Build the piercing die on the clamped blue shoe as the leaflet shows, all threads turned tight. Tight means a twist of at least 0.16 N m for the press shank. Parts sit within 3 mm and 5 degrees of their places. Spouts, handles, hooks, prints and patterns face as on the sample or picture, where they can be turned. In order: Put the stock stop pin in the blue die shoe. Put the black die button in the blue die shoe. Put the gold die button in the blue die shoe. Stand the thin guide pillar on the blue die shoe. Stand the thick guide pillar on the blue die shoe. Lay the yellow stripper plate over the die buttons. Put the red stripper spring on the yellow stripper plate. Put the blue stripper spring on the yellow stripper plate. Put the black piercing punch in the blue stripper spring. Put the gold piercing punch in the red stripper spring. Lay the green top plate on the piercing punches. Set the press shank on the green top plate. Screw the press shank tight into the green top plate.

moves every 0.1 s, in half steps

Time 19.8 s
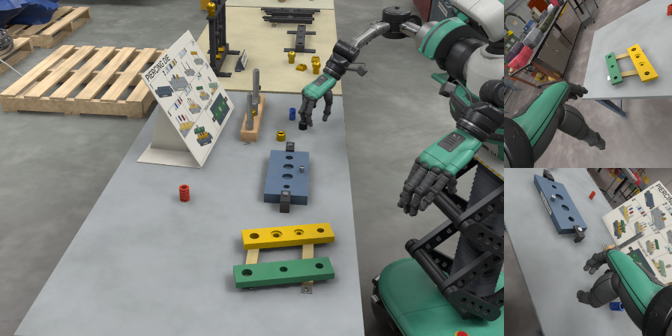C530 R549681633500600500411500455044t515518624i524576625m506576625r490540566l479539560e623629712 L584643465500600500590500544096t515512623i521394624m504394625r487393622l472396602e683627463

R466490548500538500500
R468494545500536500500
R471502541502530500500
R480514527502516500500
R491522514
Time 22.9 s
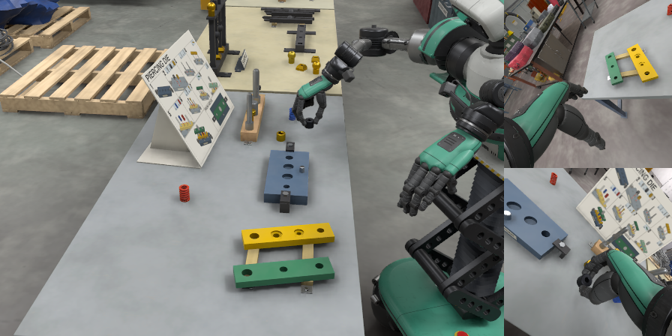C530 R543676618500600500400500498020t515529624i524564625m506564625r491541557l479540552e603642700 L584643465500600500590500544096t515512623i521394624m504394625r487393622l472396602e683627463

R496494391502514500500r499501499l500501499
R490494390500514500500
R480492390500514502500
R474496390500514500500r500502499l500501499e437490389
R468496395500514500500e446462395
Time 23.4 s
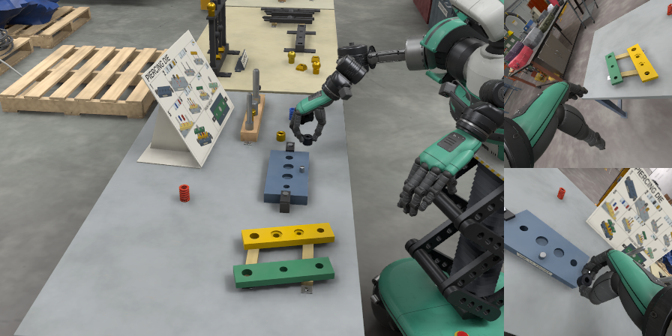C530 R538675589501600500401501511020t515529624i524564625m506564625r490543556l478541551e582648671 L584643465500600500590500544096t515512623i521394624m504394625r487393622l472396602e683627463

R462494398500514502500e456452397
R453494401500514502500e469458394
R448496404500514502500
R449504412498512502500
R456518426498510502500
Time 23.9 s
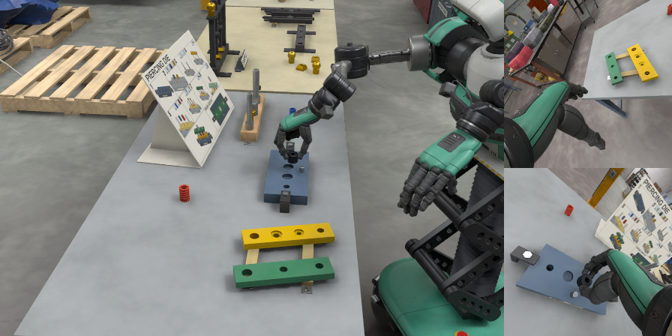C530 R526675564500600501403500524020t515529624i524564625m506564625r490543556l478542551e575639642 L584643465500600500590500544096t515512623i521394624m504394625r487393622l472396602e683626463

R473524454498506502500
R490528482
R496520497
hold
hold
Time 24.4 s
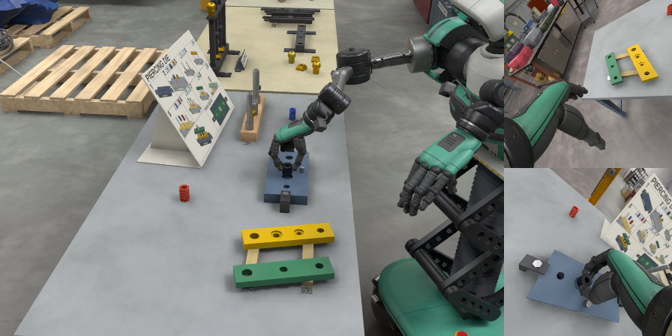C530 R523680560500600500403500526020t515529624i524564625m506564625r490543556l478542551e575640634 L584643465500600500590500544096t515512623i521394624m504394625r487393622l472396602e683627463

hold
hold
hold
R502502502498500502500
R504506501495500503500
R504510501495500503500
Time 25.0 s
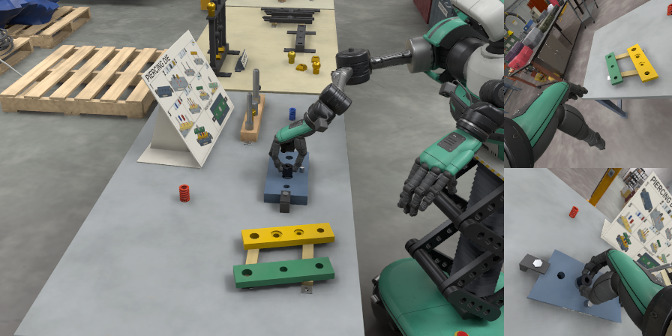C530 R523681560498600498403499526020t515529624i524564625m506564625r490543556l478542551e575641635 L584643465500600500590500544096t515512623i521394624m504394625r487393622l472396602e683627463

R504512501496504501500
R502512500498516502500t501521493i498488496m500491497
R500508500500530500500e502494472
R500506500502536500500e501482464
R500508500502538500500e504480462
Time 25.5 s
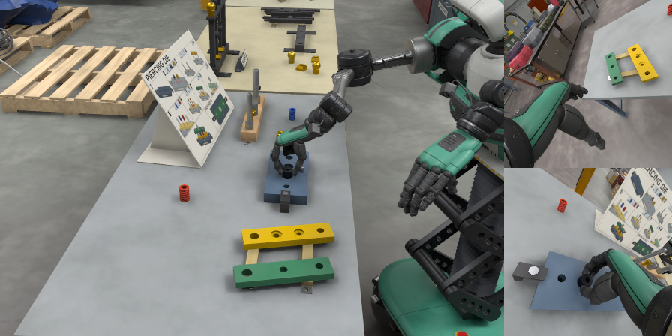C530 R523683560497600497411498546020t514529624i523564625m506564625r490543556l478542551e576640631 L584643465500600500590500544096t515512623i521394624m504394625r487393622l472396602e683627463

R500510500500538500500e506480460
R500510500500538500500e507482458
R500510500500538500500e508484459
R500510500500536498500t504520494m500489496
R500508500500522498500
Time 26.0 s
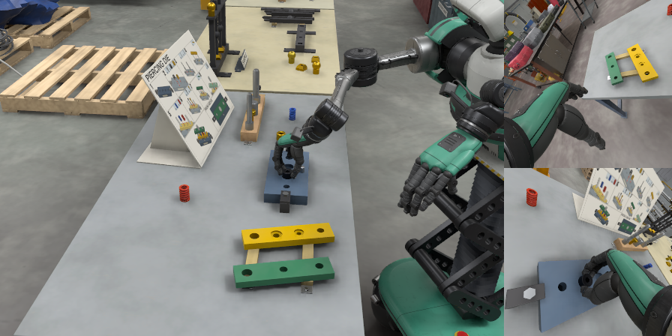C530 R523685560496600498431499572020t512530624i523563625m506565625r490543556l478542551e578636621 L584643465500600500590500544096t515512623i521394624m504394625r487393622l472396602e683627463

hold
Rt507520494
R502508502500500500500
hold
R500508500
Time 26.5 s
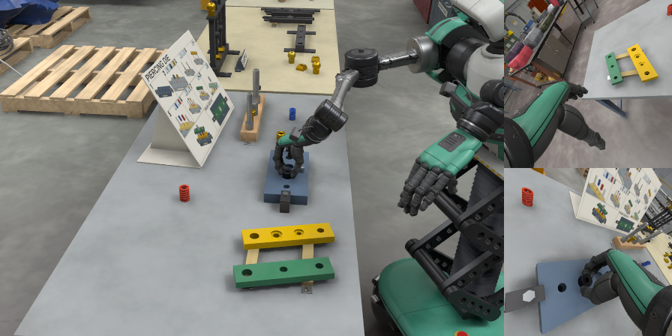C530 R523685560496600498432498573020t512529624i524563625m506564625r490543556l478542551e578636620 L584643465500600500590500544096t515512623i521394624m504394625r487393622l472396602e683627463

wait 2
R500504500t506516496i499491497m500492497
R500500500t502505499i500497499m500497499
R500496500t499500500i500501500m500501500
R500494500t499499500i499502500m500501500
R500488500t500499500i499502500m500502500
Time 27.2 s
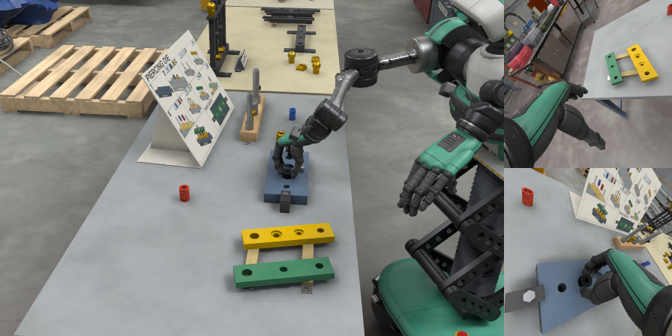C530 R523684560496600498432499573024t512527624i524565625m506566626r490543556l478542551e578635620 L584643465500600500590500544096t515512623i521394624m504394625r487393622l472396602e683627463

R500480500t500498500i500502500m500502500
R500472500t500497500i500502500m500503500
R500472500i500502500m500502500
R500482500t502499500i500502500r500499502l500499501e500482500
Rr500498506l501498505
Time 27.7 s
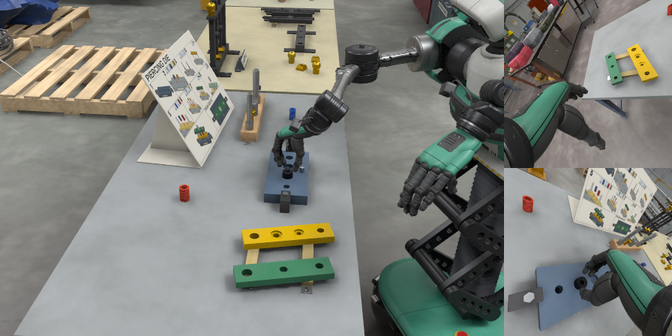C530 R523679560496600498432499573030t512524624i523568625m506569625r490543556l478542551e578632620 L584643465500600500590500544096t515512623i521394624m504394625r487393622l472396602e683627463

Rt502500500r500498504l500498504
Rt502500500r500498506l501499506
Rt502507500i498496500m498494500r500500501l500500502
Rt501509501m498495501
Rt501509501i498496501m498495501l500500499
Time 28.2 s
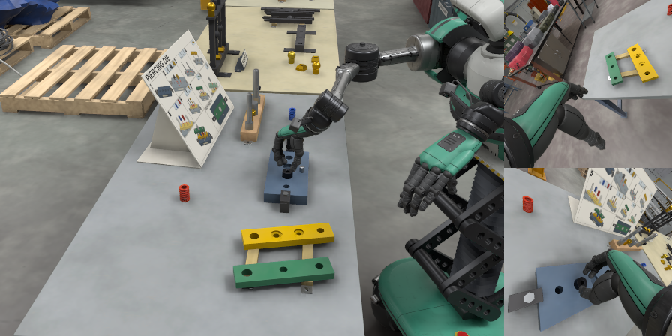C530 R523679560496600498432499573022t515529624i522566625m504565626r490541562l478540557e578631620 L584643465500600500590500544096t515512623i521394624m504394625r487393622l472396602e683627463

Rt501507500i499496500m499495501
Ri500496500m500495500
Ri500496500m500494499
Ri500496500m501493499
Ri500495500
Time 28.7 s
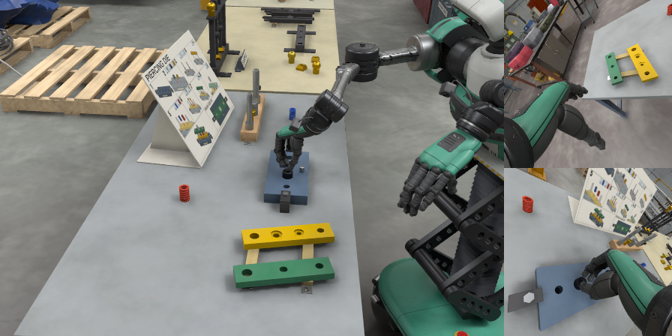C530 R523679560496600498432499573008t516536624i521560626m504557626r490541561l478539556e578631620 L584643465500600500590500544096t515512623i521394624m504394625r487393622l472396602e683626463

Rm500497499
hold
hold
R502498500504500501500
R502500500506502501500
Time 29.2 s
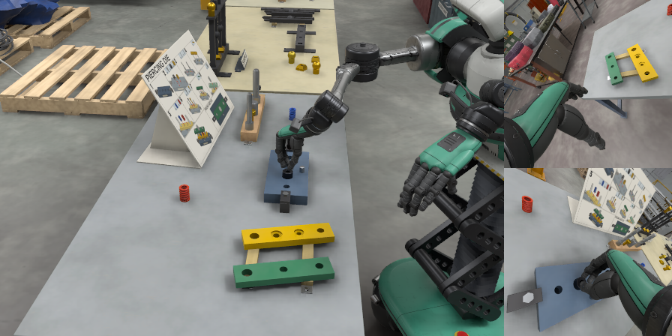C530 R523678560496600500432497573004t516536624i521557626m504554625r490541561l478539556e578631619 L584643465500600500590500544096t515512623i521394624m504394625r487393622l472396602e683627463

R502510500
R502520500
R500526502500498498500
R500526502
R502532502t499502500i499502500m500501501
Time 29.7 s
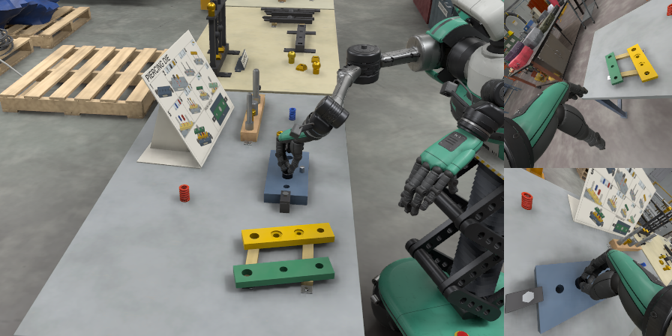C530 R523681560495600501432496573005t516535625i521556625m504554625r490541561l478539556e578633618 L584642465500600500590500544096t515512623i521394624m504394625r487393622l472396602e683626463

R500536502501500496500i499503500
R500538502t499504499i498504500m501501502
Rt499505499m501500502
Ri500505502m501499501
Ri501501501m500498501
R500534502t499504499i501499500m499500500
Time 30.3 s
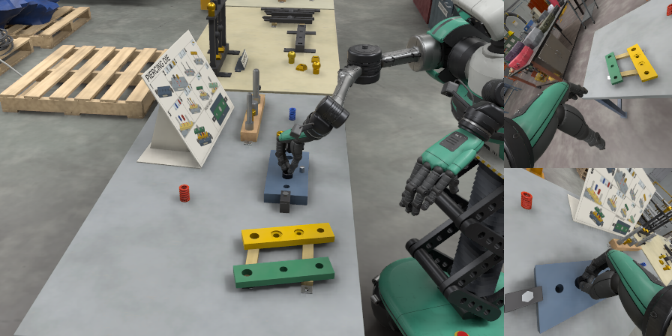C530 R524681560495600501432496573005t517536625i520557625m505554625r490541561l478539556e578633618 L585643465499600500590501544096t515512623i521394624m504394625r487393622l472396602e683626463

R500518502t499501500i500500499m499500500
R499496504501498496500t500499500i499501500m500501500
R498476520500488498500t500498500i499502500m500502500
R498460540500476498500t500497500i499503500m500503500
R500462561500466498500t499493500i501509501m501509501r500500502l500500502
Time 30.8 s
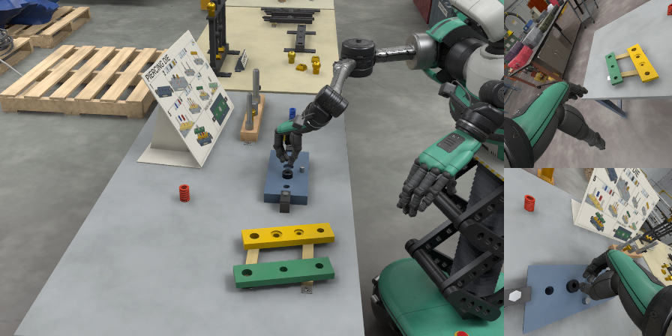C530 R523676565497600501424497564009t517534625i519559624m504556624r490541561l478539556e576630626 L583643465500600500590500544096t515512623i521394624m504394625r487393622l472396602e683627463

R501476576500462498500t499488500i502514501m501514501r500499503
R501488584498462498500t499485500i503517501m502518501
R498492587498462498500i503511500r500500502l501500502
R498492589500462498500t499494499i502504500r500500502
R500494592500462498500
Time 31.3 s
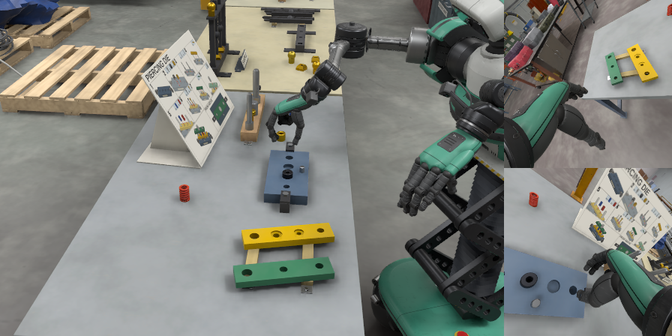C530 R523673588498600500406498534043t515518625i523576625m506576626r490540565l479539559e576628658 L584643465500600500590500544096t515512623i521394624m504394625r487393622l472396602e683627463

R500494592500462498500
R500494592500464498500
R498496589500464498500
R498500587500462498500
R499504584500462498500
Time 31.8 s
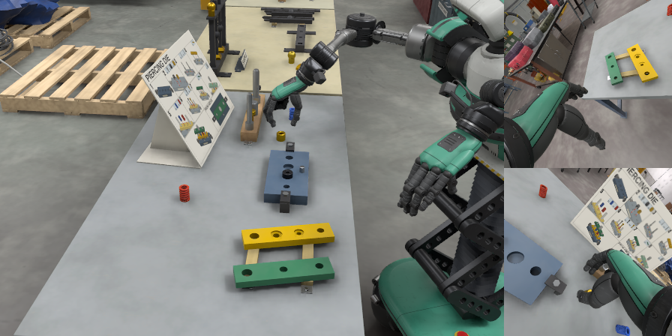C530 R523672612499600500400499499043t515518624i523576626m506576626r490540566l479539559e588628685 L584643465500600500590500544096t515512623i521394624m504394625r487393622l472396602e683626463

R499510575500464498500
R499528563500472498500
R500542551500482498500
R500544531
R500534510
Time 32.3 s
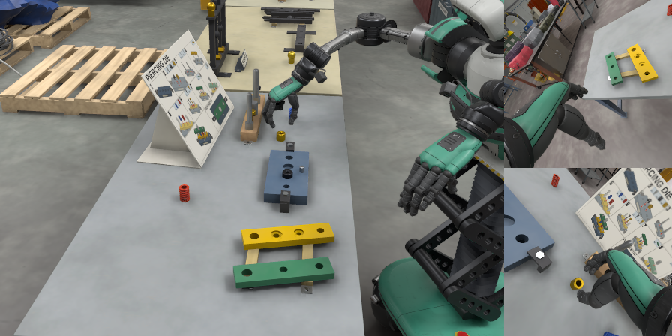C530 R523681626500600500402500481043t515518624i523576626m506576626r490540566l479539559e599631698 L584643465500600500590500544096t515512623i521394624m504394625r487393622l472396602e683627463

R500518500
hold
R500500500
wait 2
R500518502t500505501i501495500m500495500
R500534502
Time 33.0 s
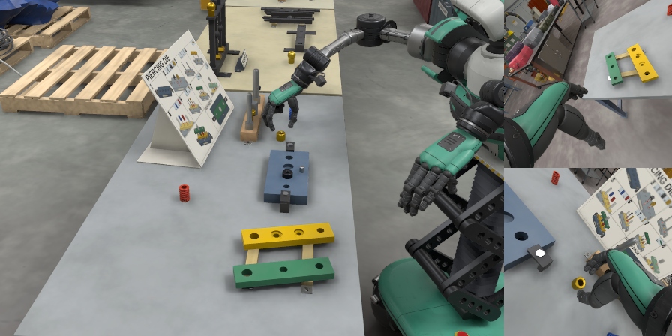C530 R522683626500600500402500481041t515519624i523575626m506575626r490540566l479539559e599632698 L584643465500600500590500544096t515512623i521394624m504394625r487393622l472396602e683626463

R500536502t500505500i500494500m500495500
R500528502t500506500i500494500m500494500
R500514500t500505500i500494500m500495500
Rt500505500i500494500m500494500
R500500500t500505500i500494500m500494500
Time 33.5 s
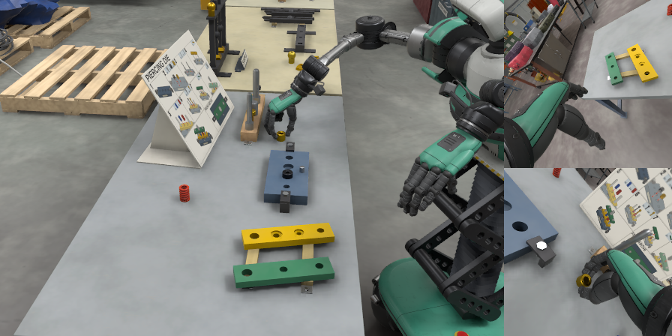C530 R522689626500600500402500481025t515527625i524566626m506566626r490540566l479539559e599633697 L584643465500600500590500544096t515512623i521394624m504394625r487393622l472396602e683626463

Rt500500499i500499500m500494500
Rt500505499i499497499m500498499
Rt501515496i499493498m500496497r500500498l500500499
Rt502520494i499491497m500494496r500500497l500500497
Rl501500497
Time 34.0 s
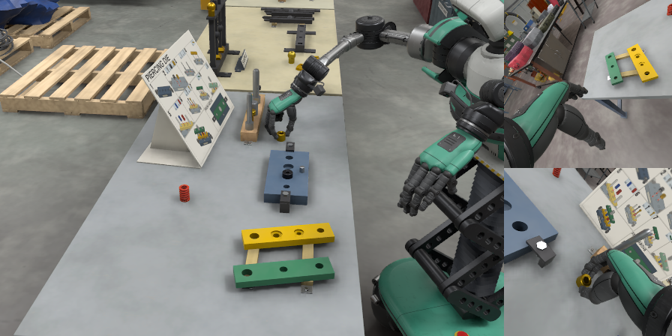C530 R522689626500600500402500481021t515528624i524564626m506563625r490540564l479539558e599633697 L584643465500600500590500544096t515512623i521394624m504394625r487393622l472396602e683627463

R500496500t502517495i498490497m500493497r500500497
R500482500r500500497l501501498
R499462496500498500500t502517495m499492497l500500498
R490444480500496500500t502518495i498489497r500500497l500500498
R480436457500494500500t502519494m500491497l500500498
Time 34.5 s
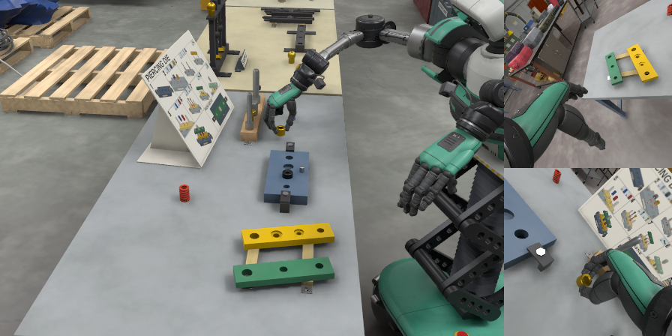C530 R521683624500600500402500480020t515529624i524564626m506563625r490540560l479540555e598632697 L584643465500600500590500544096t515512623i521394624m504394625r487393622l472396602e683627463

R469454432500492500500t502521493i498487496r500501497l500501498
R464476415500492500500t502523492m500490496l500501498
R471492404500494500500l500501498
R484492401500494502500r499501498
R500490400500492502500t503522493l500501499e461492433
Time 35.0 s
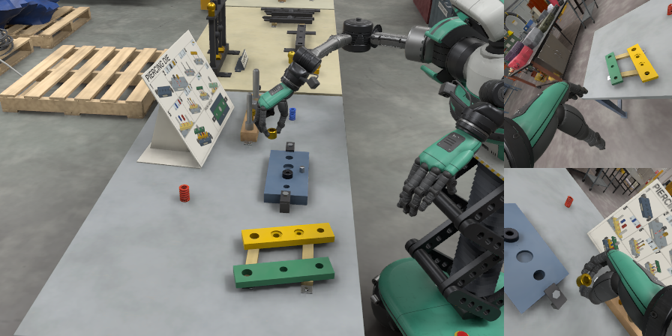C530 R514676602501600500404501474020t515529624i525564626m506563625r490541557l478541552e584631680 L584643465500600500590500544096t515512623i521394624m504394625r487393622l472396602e683627463

R516490401500492502500e468490438
R530492404500494502500i497487496r500502499
R541496410500494500500
R542504423
R539518441498496502500
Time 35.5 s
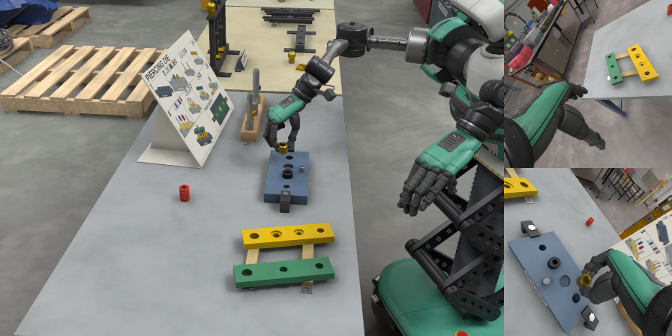C530 R522675577500600501405500468020t515529624i524564626m506563625r490543556l478542551e577630664 L584643465500600500590500544096t515512623i521394624m504394625r487393622l472396602e683627463

R525526466
R509524487500498500500
R502516498
hold
hold
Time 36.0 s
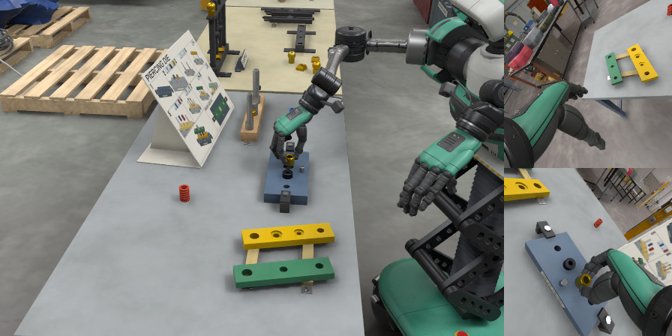C530 R525680573500600500406500467020t515529624i524564626m506563625r490543556l478542551e577632662 L584643465500600500590500544096t515512623i521394624m504394625r487393622l472396602e683627463

hold
hold
R498502502496500501500
R497506504494500501500
R499510504494500501500
R499510504496502501500
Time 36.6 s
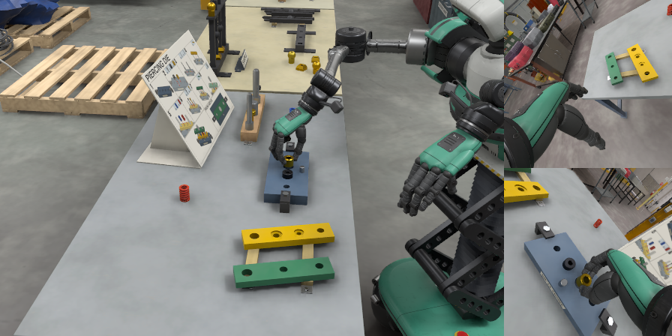C530 R524682573499600496406498467020t515529624i524564626m506563625r490543556l478542551e577633664 L584643465500600500590500544096t515512623i521394624m504394625r487393622l472396602e683627463

R500510502498516500500
R500508500500530500500
R502506498500536500500
R500508500502538500500
R500510500502538500500
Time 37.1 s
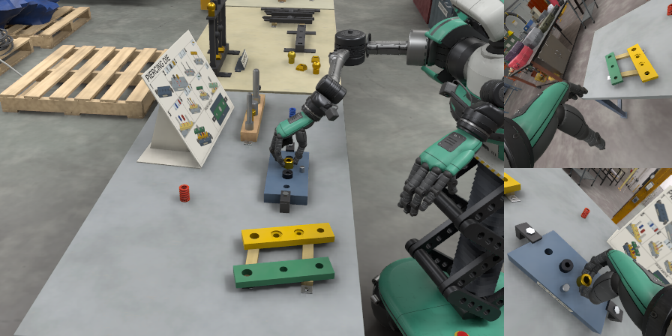C530 R524684573498600496400498495020t515529624i524564626m506563625r490543556l478542551e576634659 L584643465500600500590500544096t515512623i521394624m504394625r487393622l472396602e683627463

R500510500500538500500
R500510500500538500500
R500512502502536500500
R500510502502522498500
Rt506523492
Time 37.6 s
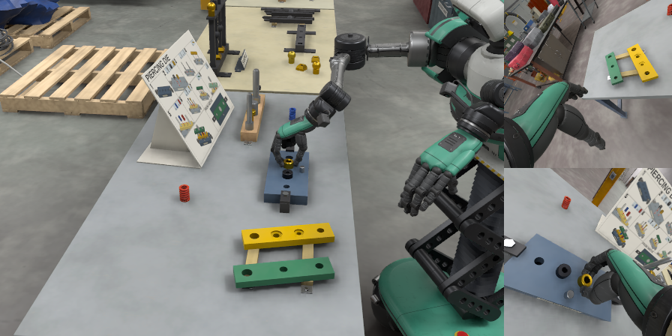C530 R525684573497600497402498521020t512529624i524563626m506563625r490543556l478542551e575634652 L584643465500600500590500544096t515512623i521394624m504394625r487393622l472396602e683627463

R500508502500502500500
hold
hold
R498504502t505517495i498490497m500492497
R498500502t502506499i499497499m500497499
R500496502t500499500i500501500m500501500
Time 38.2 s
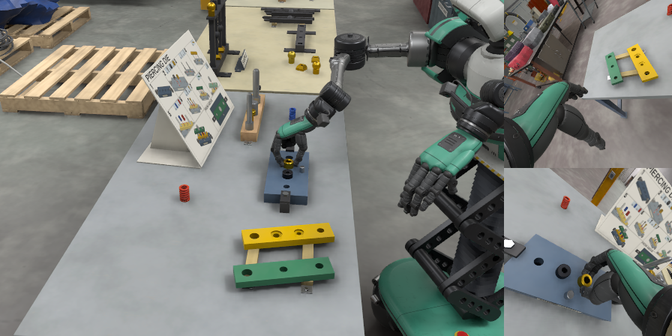C530 R524684573497600497402497522021t513528624i524563626m506563625r490543556l478542551e575634652 L584643465500600500590500544096t515512623i521394624m504394625r487393622l472396602e683627463

R500494502i500502500
R500488502t500499500i500502500m500502500
R500480500t500499500i500502500m500502500
R500472500t500497500i500503500m500504500
R500472500500500498500i500503500
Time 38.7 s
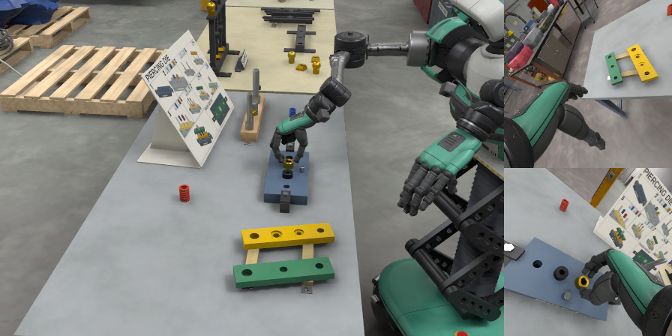C530 R524680573497600497402497522027t513525624i524567626m506567625r490543556l478542551e575633652 L584643465500600500590500544096t515512623i521394624m504394625r487393622l472396602e683627463

R500482500t501499500i500503500r500499502l500500502
R500492500t502500500m500501500r500498506l500499504
Rm500501500r500498504l501497504
Ri500500499r500498507l501498505
Rt502508500i497494500m498495501r500500502l501498503
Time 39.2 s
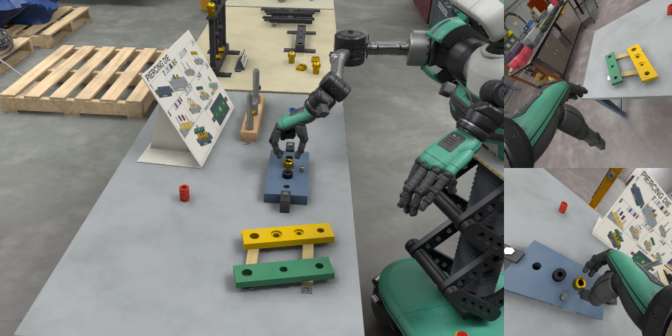C530 R524678573497600497402498522031t514524624i524570626m506569625r490541561l479539556e575632651 L584643465500600500590500544096t515512623i521394624m504394625r487393622l472396602e683627463

Rt501509501i498496501m498495501
Rt501509501i498496501m498495501
Rt501507500i500496500m499495501r500500499
Ri500495500m499495501
Ri500495500m500494500
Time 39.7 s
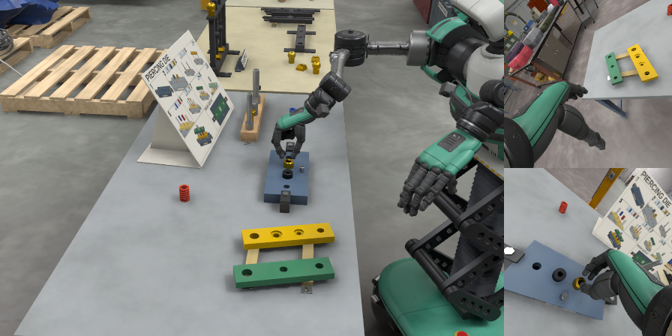C530 R524678573497600497402498522012t516535625i522563626m504561627r490541562l479538557e575632651 L584643465500600500590500544096t515512623i521394624m504394625r487393622l472396602e683627463

Ri499494499m500493498
hold
hold
Ri500499500
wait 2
R502500498502500502500
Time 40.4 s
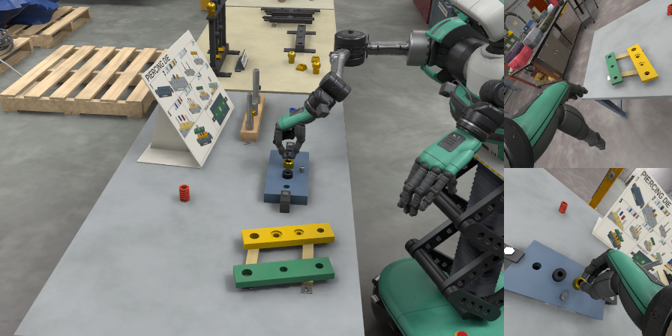C530 R524678573497600497402498522005t516536625i521557626m504555625r490541562l479538557e575632651 L584643465500600500590500544096t515512623i521394624m504394625r487393622l472396602e683627463

R503500496
R503510496502500500500
R502520500502502498500
R502528502
R502530502502500498500
